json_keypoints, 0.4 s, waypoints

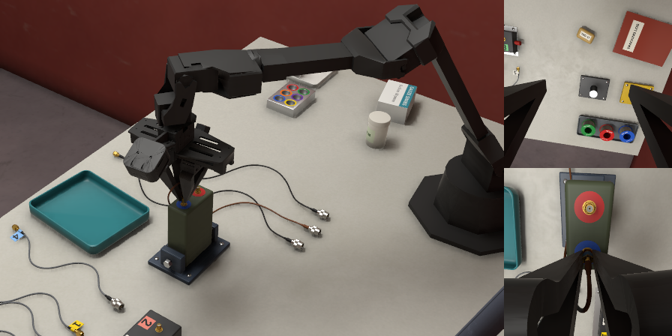R 421 -104 955, -2 0 -100, -100 -1 2, 7. L 397 470 1119, -3 -7 -100, 1 100 -7, 66. Camera -73 715 1734, 34 -72 -60, -88 -47 6
{"right": {"points": [424.0, -103.4, 1074.9, 434.9, -103.6, 954.7, 407.5, -103.9, 955.3]}, "left": {"points": [400.9, 477.6, 1238.4, 397.3, 512.4, 1115.9, 396.4, 426.6, 1121.7]}}

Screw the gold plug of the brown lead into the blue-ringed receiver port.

{"right": {"points": [424.8, -103.4, 1074.9, 431.6, -108.7, 954.8, 414.5, -98.2, 955.1]}, "left": {"points": [400.9, 477.4, 1238.4, 397.3, 512.4, 1115.9, 396.4, 426.6, 1121.6]}}
